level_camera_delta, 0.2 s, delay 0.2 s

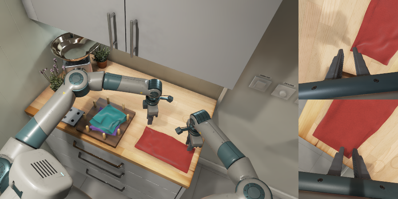R 266 1028 498, 3 100 2, -8 -2 100, 23. L 65 1034 650, -2 100 -3, 10 -3 -99, 26. Base. Camera 1092, 5 79 61, 100 -6 0

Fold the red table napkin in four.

R476499477500461499501 L495503489499461502500 B500500500
